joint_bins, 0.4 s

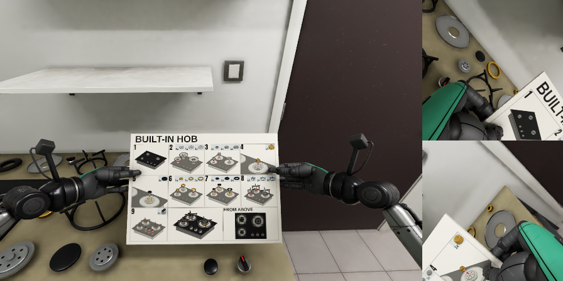R joints 1 37 3 119 64 -52 83, 504 -188 251, 31 93 -18, 81 -36 -45, 0, tips 15 40 124, 18 53 125, 4 52 124, -13 51 121, -27 53 109. L joints 1 56 -6 118 69 -35 93, 508 198 246, 33 -92 -18, -81 -38 45, 0, tips 15 -38 124, 19 -52 125, 5 -51 124, -12 -49 121, -28 -51 109. Torso joints 343. Base. Camera 108 -3 601, 84 -2 -54, -2 -100 0

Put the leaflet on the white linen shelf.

130 127 126 128 125 127 130 0 128 128 128 128 128 128 128 127 128 128 128 129 128 128 128 128 129 128 126 132 129 124 0 128 128 128 128 128 128 128 128 128 128 128 128 129 129 127 128 139 173 129
